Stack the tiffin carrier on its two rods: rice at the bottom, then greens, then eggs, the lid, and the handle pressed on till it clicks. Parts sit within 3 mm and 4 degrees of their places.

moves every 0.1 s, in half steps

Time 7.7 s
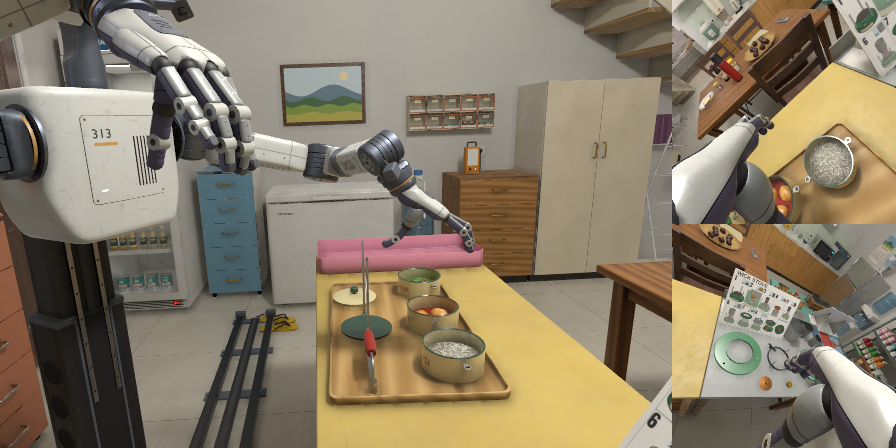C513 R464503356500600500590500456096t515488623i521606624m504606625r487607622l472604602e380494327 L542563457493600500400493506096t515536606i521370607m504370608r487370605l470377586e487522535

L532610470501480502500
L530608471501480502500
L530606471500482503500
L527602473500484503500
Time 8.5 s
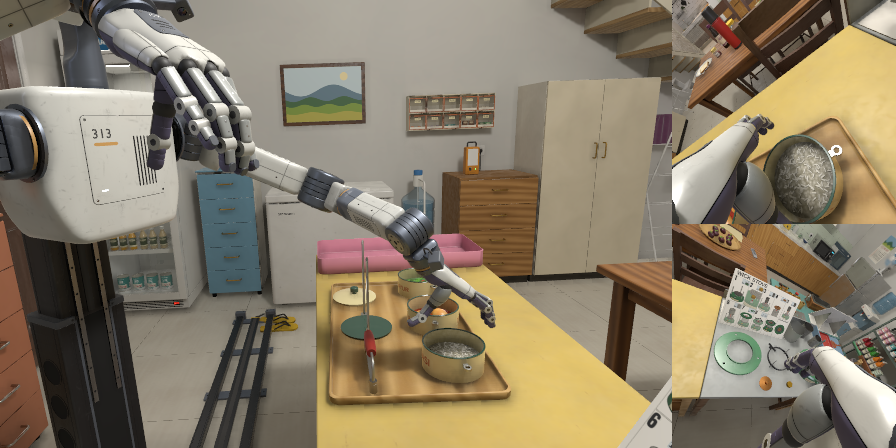C513 R464503356500600500590500456096t515488623i521606624m504606625r487607622l472604602e380494327 L552599447489599498402489485096t515536606i521370607m504370608r487370605l470377586e486536513

L503520497
L500508500
hold
hold
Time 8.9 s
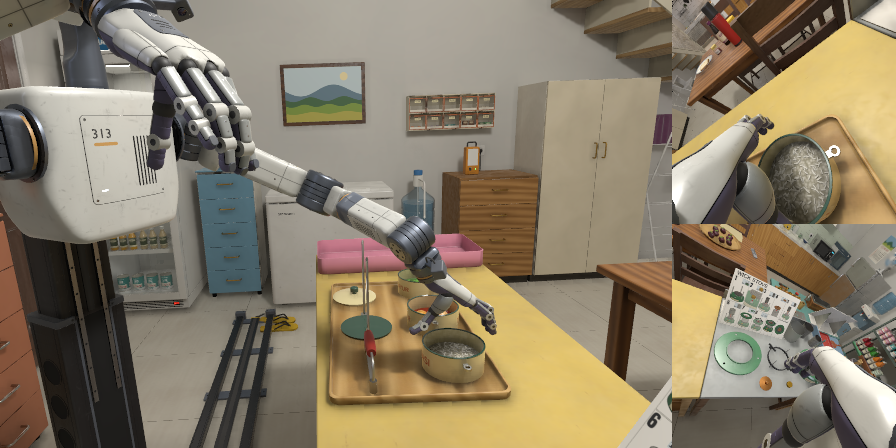C513 R464503356500600500590500456096t515488623i521606624m504606625r487607622l472604602e380494327 L552602447490599498402490484096t515536606i521370607m504370608r487370605l470377586e486537512

L500520500t500496504i500505504m500505504r500505504l502505506
L502538499t500495505
L499544498500502500500i500504504m500505504r500505504l501505506e495510488
L502532499t500497503i500504503m500505504r500504504l500505505
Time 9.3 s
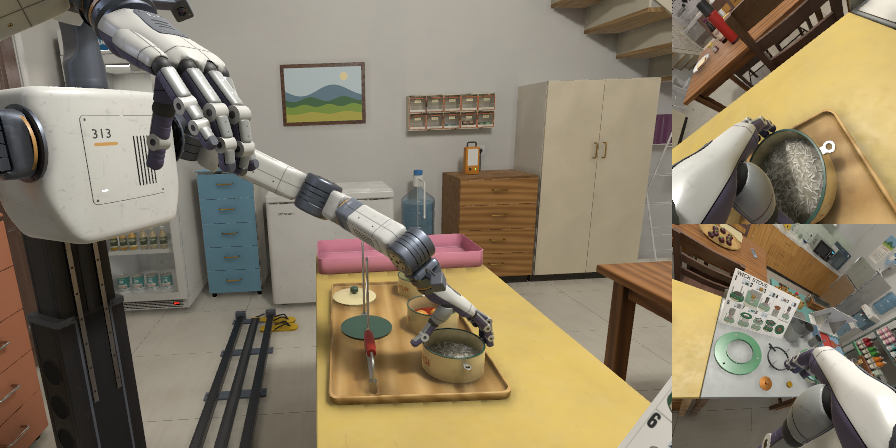C513 R464503356500600500590500456096t515488623i521606624m504606625r487607622l472604602e380494327 L552608447490599498402489485096t515532611i521375611m504375612r487375609l472383593e485539510

Lt500497502i500504503m500505504r500504504l500505504
L500506500t500497502i500505504m500505504r500504504l500505504
Lt500496502m500505504r500506504l500505504
Lt500497502i500503503m500505503r500506504l500505504
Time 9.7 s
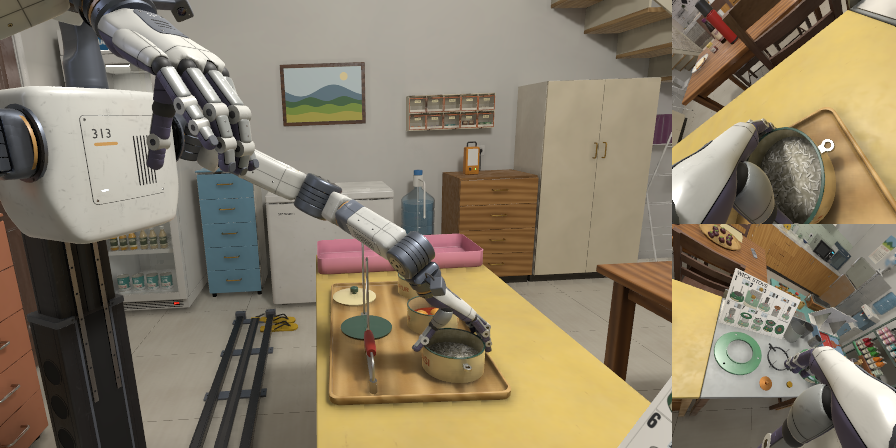C513 R463503356500600500590500456096t515488623i521606624m504606625r487607622l472604602e380494327 L552610447490599498402490485096t515528613i521380615m504381618r488381614l472390598e485539509

Lt500497502i500500501m500505504r500506504l500505504
Li500500499m500505503r500505503l500506504
Lt500498501m500500499r500505503l500506504
Lt500496502i500500499m500499498r500505503
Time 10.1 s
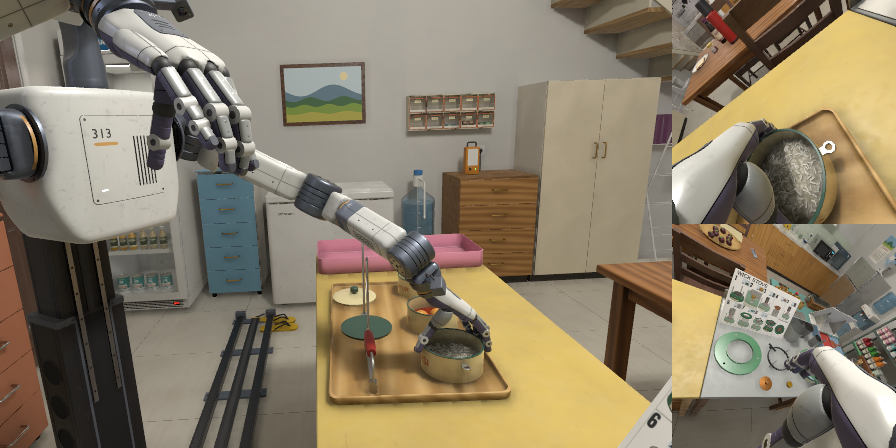C513 R464503356500600500590500456096t515488623i521606624m504606625r487607622l472604602e380494327 L553610447490599498402490485096t515525615i521380614m504384619r488387618l472397603e485539509

Lt500496503i500498500m500498499r500505503
Lt500496503i500498499m500499500r500501500l500499499
Lt500492504i500502501m500501501r500497498l500490493
Lt500475507i500512505m500507502
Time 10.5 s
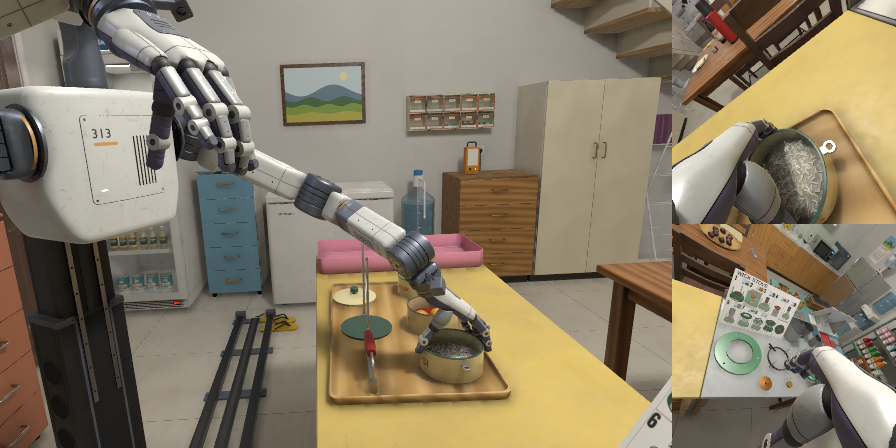C513 R463503356500600500590500456096t515488623i521606624m504606625r487607622l472604602e380494327 L552609447490599498402490485096t515521619i521380615m504383619r487386618l472394601e485539509

Lt502456506i499520507m500512502
Lt502452504i499521506m500514502r500502501
Li499522507m500518504r501510503l500501500
Lt500455502i499523507m501519504r501512504
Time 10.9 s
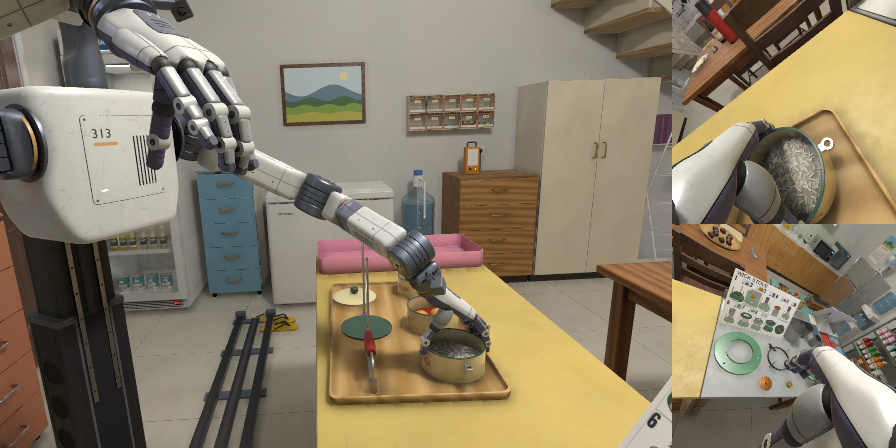C513 R463503356500600500590500456096t515488623i521606624m504606625r487607622l472604602e380494327 L552609447490599498402489485096t517514620i521383616m503383619r487385617l472391599e485539509

hold
L500494500t499455502r501509503
L500478500
L500450500
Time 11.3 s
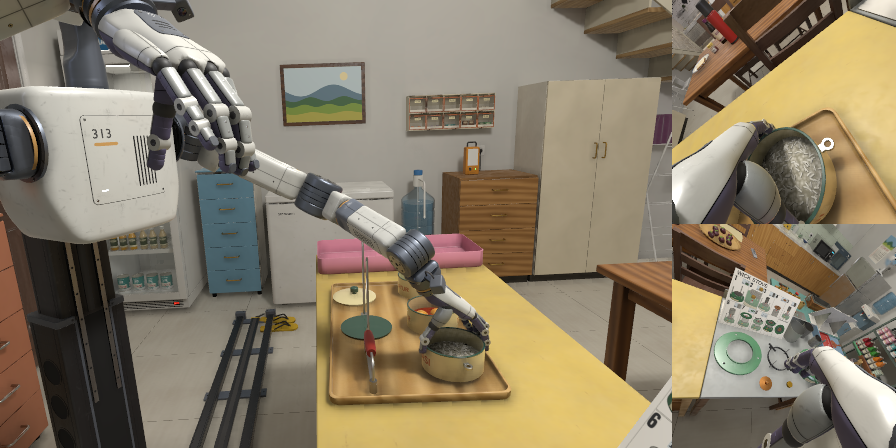C513 R464503356500600500590500456096t515488623i521606624m504606625r487607622l472604602e380494327 L552608447490599499402490485096t517515621i521384616m503383619r487386618l473393601e485539510

L500418500t498454502r501510503
L494394508
L485382516e517456546
L475382530500502500500t496454502i499522507e514454559
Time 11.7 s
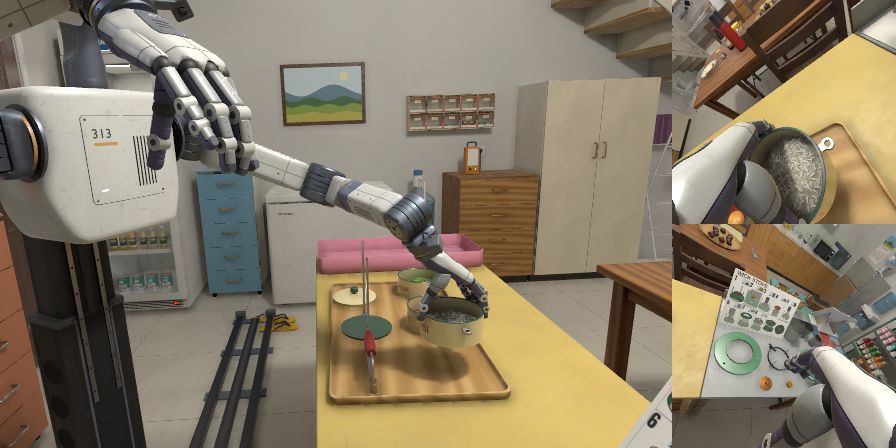C513 R464503356500600500590500456096t515488623i521606624m504606625r487607622l472604602e380494327 L551588449490599498402490485096t517515621i521384616m503383619r487386617l473393601e487533516

L466388537e508456567
L457394548500504500500e502460572
L452398555
L445404561501504502500
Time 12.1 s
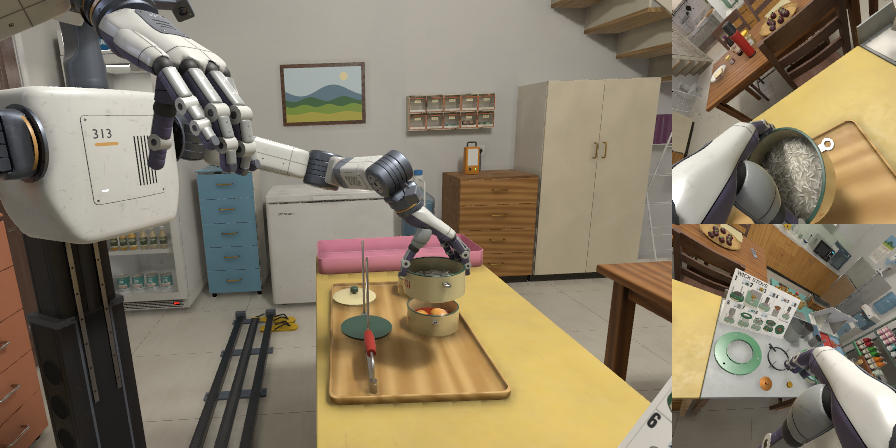C513 R464503356500600500590500456096t515488623i521606624m504606625r487607622l472604602e380494327 L543569458491600498401490487096t516515621i521384616m503383619r487386617l473393601e488525530

L442412564501504502500t496455501m502519503
L439420570501506502500
L435426575
L431434579501506502500e466462591
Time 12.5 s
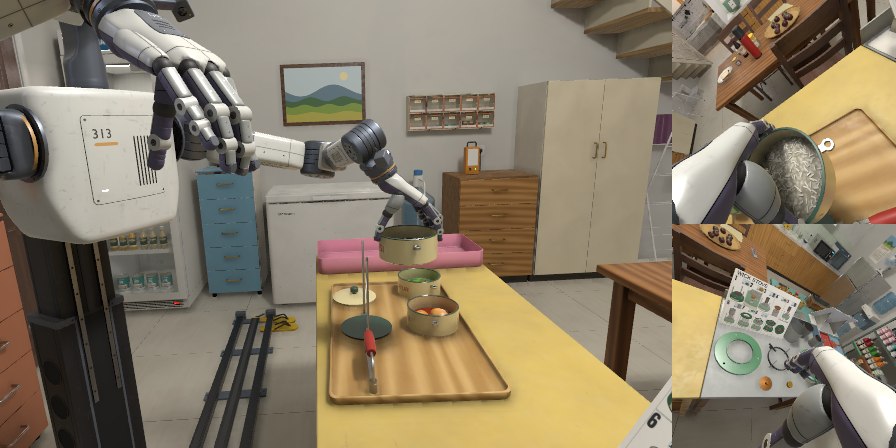C513 R464503356500600500590500456096t515488623i521606624m504606625r487607622l472604602e380494327 L531554471490600499401490490096t516515621i521383616m504383619r487385617l473393600e484519545

L428440582
L426454583500506503500
L427472580500506503500
L436494572t496456501m502520504r501512504
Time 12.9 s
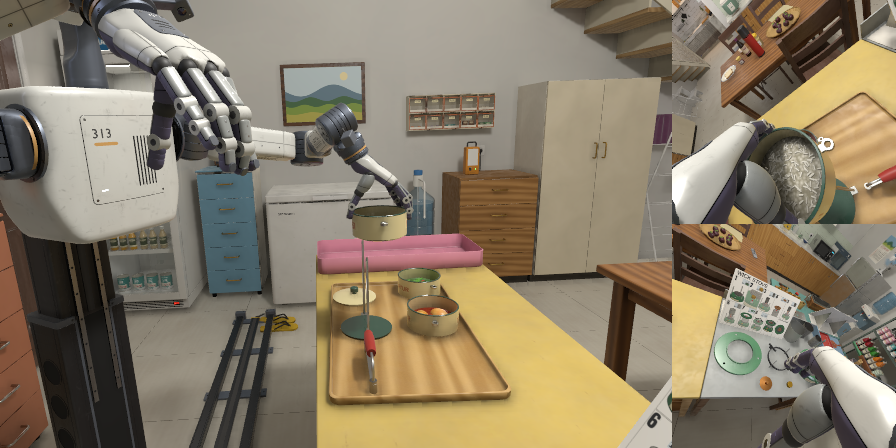C513 R464503356500600500590500456096t515488623i521606624m504606625r487607622l472604602e380494327 L517547487490599499401490494096t516514621i521383616m504383619r487385617l473393600e475512563

L450516555500504500500
L469530535
L485532516
L494522505
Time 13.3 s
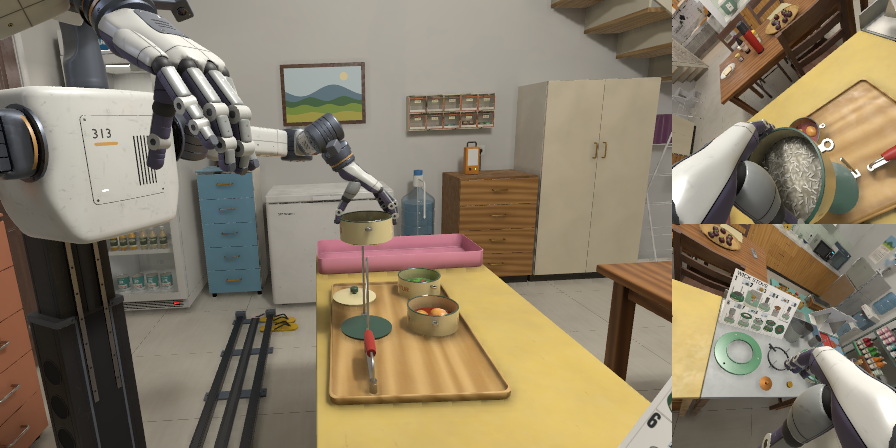C513 R464503356500600500590500456096t515488623i521606624m504606625r487607622l472604602e380494327 L511552493490599499401490495096t515514621i521383616m504382619r487385617l473393600e467510572

L498510501501500502500i499522507r502513504
hold
hold
hold
L496498498500502500500t496457502r501514504
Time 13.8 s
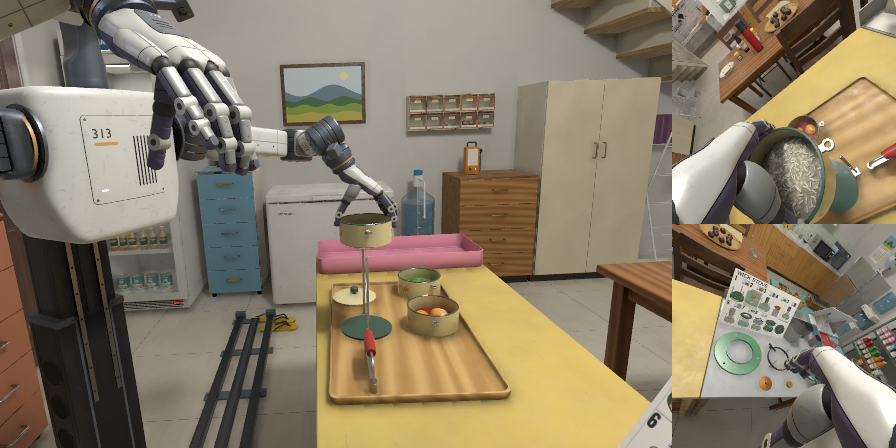C513 R464503356500600500590500456096t515488623i521606624m504606625r487607622l472604602e380494327 L511553493489599500401489495096t515514621i522383616m504382619r488385617l473393600e467510572

L495502497
L495516497
L497532500500502500500
L497548500
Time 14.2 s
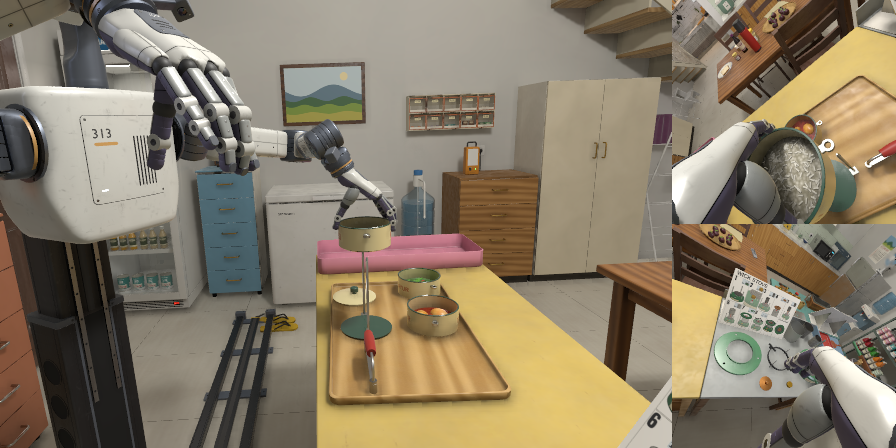C513 R464503356500600500590500456096t515488623i521606624m504606625r487607622l472604602e380494327 L511556493489599500401489496096t515515621i522383616m504383619r488385617l472393600e467511572

L498552501
L500546500t498457502
L500536500
L499526498
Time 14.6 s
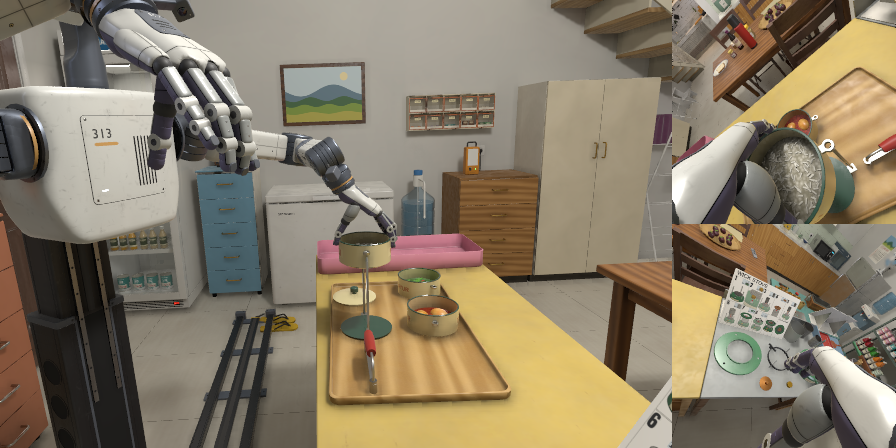C513 R464503356500600500590500456096t515488623i521606624m504606625r487607622l472604602e380494327 L511566493489599500401489497096t515515621i522384616m504383619r488385617l472392600e466513572

L497526500
L500536500
L500552500
L500578500t498458502m501521504r501515505e502518493
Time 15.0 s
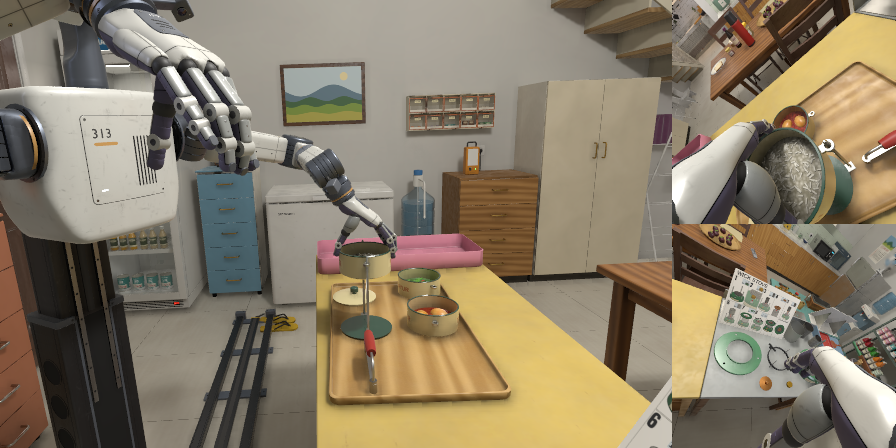C513 R464503356500600500590500456096t515488623i521606624m504606625r487607622l472604602e380494327 L511573493489599500401489497096t515515621i522384616m504383619r488385617l472392600e466515572

L500596500e504524489
L500608500t499458502i498521506
L500606500
L499594498
